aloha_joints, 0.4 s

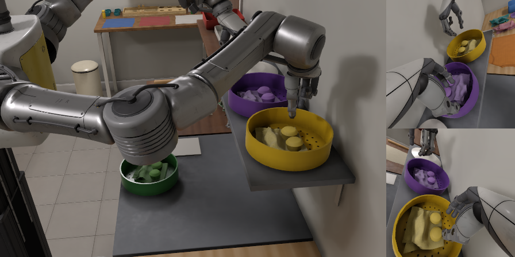R joints 82 54 -58 79 101 -68 -15, 768 -195 472, 0 1 -100, 54 84 1, 36, tips 14 24 134, 25 77 135, 7 77 135, -11 44 72. L joints 114 60 -105 108 101 -37 23, 676 101 473, -1 0 -100, -69 72 1, 47, tips 14 -20 134, 26 -83 135, 7 -83 135, -11 -43 71. Torso joints 860. Base. Camera 464 -963 919, 6 84 -54, 100 -9 -3
[1.987, 1.054, -1.828, 1.884, 1.759, -0.639, 0.407, 0.45, 0.014, -0.020, 0.134, 0.026, -0.083, 0.135, 0.007, -0.083, 0.135, -0.011, -0.043, 0.071, 1.440, 0.949, -1.007, 1.382, 1.771, -1.190, -0.267, 0.35, 0.014, 0.024, 0.134, 0.025, 0.077, 0.135, 0.007, 0.077, 0.135, -0.011, 0.044, 0.072, 0.860, 0.000, 0.000, 0.000]

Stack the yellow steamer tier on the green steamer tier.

[1.942, 0.896, -1.742, 1.746, 1.839, -0.655, 0.269, 0.37, 0.014, -0.024, 0.134, 0.026, -0.079, 0.135, 0.007, -0.079, 0.135, -0.011, -0.043, 0.071, 1.436, 0.905, -0.937, 1.152, 1.911, -1.372, -0.684, 0.32, 0.014, 0.027, 0.134, 0.026, 0.074, 0.135, 0.007, 0.076, 0.135, -0.011, 0.044, 0.070, 0.860, 0.000, 0.000, 0.000]
